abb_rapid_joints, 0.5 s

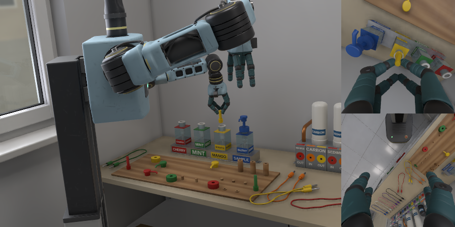R joints 109 21 -88 98 109 -97 -12, 411 -17 1257, 0 0 -100, 0 100 0, 112, tips 19 -66 131, 19 66 131, -19 66 131, -19 -66 131. L joints 7 61 0 92 49 -92 -16, 444 543 1032, 11 22 -97, -96 29 -4, 7, tips 19 11 130, 19 -12 131, -19 -6 130, -19 6 130. Torso joints 857. Base. Camera 112 -1282 1482, 6 97 -24, 99 -8 -8
T_ROB_R: MoveAbsJ [109.3,21.1,-87.7,97.9,109.1,-96.5,-11.7], vmax, fine, tool0;
T_ROB_R: g_MoveTo 111.7;
T_ROB_R: Set_thumb [18.6,-65.8,131.2];
T_ROB_R: Set_index [18.6,65.7,131.2];
T_ROB_R: Set_middle [-18.6,65.7,131.2];
T_ROB_R: Set_ring [-18.6,-65.7,131.2];
T_ROB_L: MoveAbsJ [6.9,61.3,0.3,91.9,48.6,-91.7,-15.9], vmax, fine, tool0;
T_ROB_L: g_MoveTo 6.7;
T_ROB_L: Set_thumb [18.5,11.0,130.4];
T_ROB_L: Set_index [18.6,-11.9,131.0];
T_ROB_L: Set_middle [-18.6,-5.7,129.7];
T_ROB_L: Set_ring [-18.6,5.7,129.7];
Set_torso [857.2];
Set_base [0.0,0.0,0.0];

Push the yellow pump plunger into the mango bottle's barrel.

T_ROB_L: MoveAbsJ [9.3,60.4,-2.5,86.6,45.9,-87.7,-18.5], vmax, fine, tool0;
T_ROB_L: g_MoveTo 0.0;
T_ROB_L: Set_thumb [18.5,2.2,126.8];
T_ROB_L: Set_index [18.6,1.4,125.0];
T_ROB_L: Set_middle [-18.6,4.2,124.6];
T_ROB_L: Set_ring [-18.6,-4.2,124.6];
Set_base [-0.1,0.1,0.0];
